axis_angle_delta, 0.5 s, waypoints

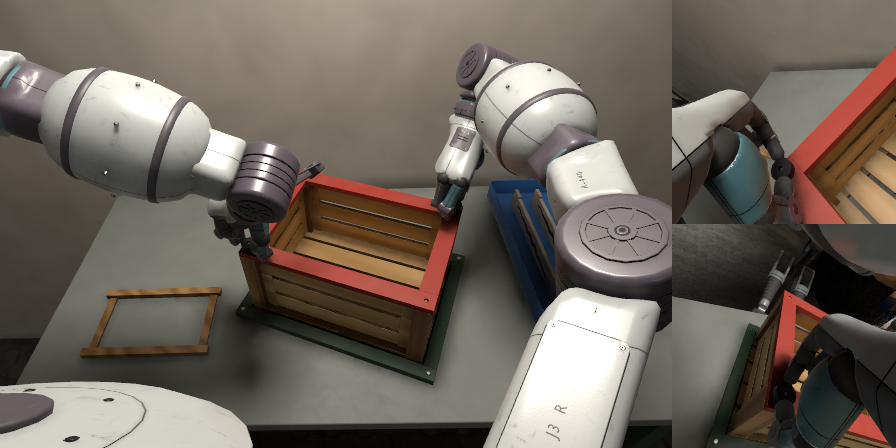R 838 -150 190, 0 0 -100, -97 23 0, 11, tips 24 35 133, 26 80 135, 8 54 93. L 612 181 187, -1 0 -100, -31 -95 1, 12, tips 24 -35 133, 26 -80 135, 9 -54 93. Base. Camera 191 -175 764, 65 28 -71, 36 -93 -3

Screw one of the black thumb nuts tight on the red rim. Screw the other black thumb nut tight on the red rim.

right position: 0.1 0.1 -0.3; rotation: -0.01 -0.01 -1.00 6.3; gripper: 0.0; thumb: 0.1 0.7 -0.3; index: 0.2 -1.0 -0.4; middle: 0.0 -0.1 -0.3
left position: 0.0 0.2 -0.3; rotation: 0.01 0.08 -1.00 6.3; gripper: 0.0; thumb: 0.1 -0.8 -0.3; index: 0.1 0.9 -0.3; middle: 0.0 0.0 -0.4
base: 0.0 0.0 0.0
